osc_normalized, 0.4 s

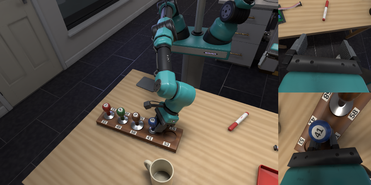R 866 -13 45, 35 -42 -84, -77 -64 0, 26. L 480 403 157, 74 -30 -60, -43 -90 -8, 94. Camera 1308 152 716, -64 -33 -70, -38 92 -9

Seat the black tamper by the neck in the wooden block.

[-0.024, 0.030, 0.058, 0.000, 0.000, -0.013, -0.16, 0.000, 0.000, 0.000, 0.000, 0.000, 0.000, -1.00]
